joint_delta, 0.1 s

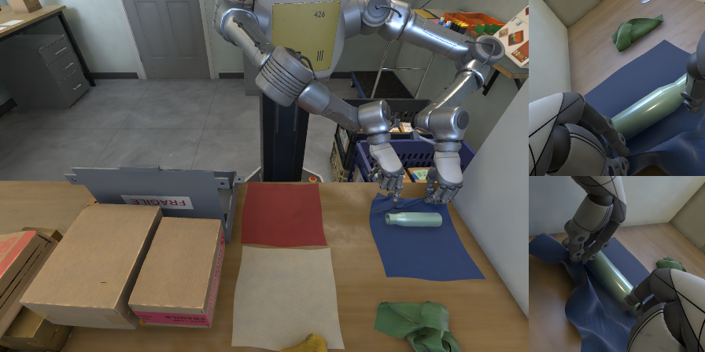R joints 90 7 -110 102 39 -72 125, 515 192 53, 2 1 -100, 98 18 2, 70, tips 9 -7 134, 16 111 135, 7 47 80, -10 44 71. L joints 36 70 -64 120 31 -56 67, 577 312 53, -6 0 -100, -99 11 6, 0, tips 19 -51 131, 26 -63 135, 6 -59 133, -11 -58 131. Torso joints 701. Base. Camera 1056 -273 682, -72 10 -69, 15 99 -1

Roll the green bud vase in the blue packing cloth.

R501499500494499510489492t500503500i500495501m501500500r499500500 Lt501483492i497515494m500504498r500500500 B500500500
